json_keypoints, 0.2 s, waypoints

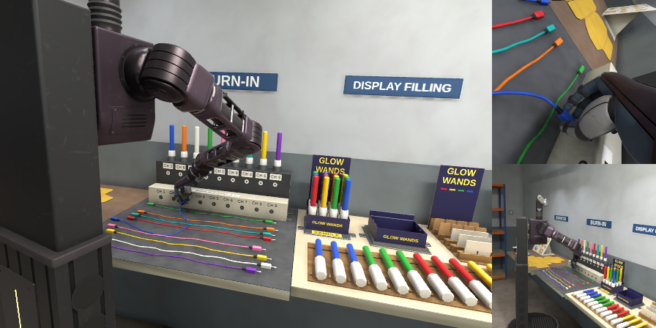R 440 99 42, 21 6 -98, -25 97 0, 12, tips 13 26 105, 21 51 105, 3 51 105, -9 36 47, -18 35 42. Base. Camera -379 -569 421, 88 43 -20, 45 -89 5
{"arm": {"points": [414.7, 92.4, 159.1, 444.3, 84.0, 42.1, 436.5, 114.7, 42.2], "thumb": [12.9, 26.5, 104.8], "index": [20.9, 50.8, 105.4], "middle": [3.4, 50.8, 105.1], "ring": [-8.6, 35.8, 46.6], "little": [-18.3, 35.1, 42.4]}, "base": [0.0, 0.0, 0.000]}

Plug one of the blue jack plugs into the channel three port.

{"arm": {"points": [404.7, 89.2, 155.4, 436.7, 78.5, 38.8, 427.8, 113.7, 38.8], "thumb": [12.9, 24.4, 104.7], "index": [21.6, 53.1, 105.4], "middle": [4.0, 52.9, 105.2], "ring": [-8.7, 36.0, 46.4], "little": [-17.9, 35.1, 42.4]}, "base": [-0.2, -0.2, 0.000]}
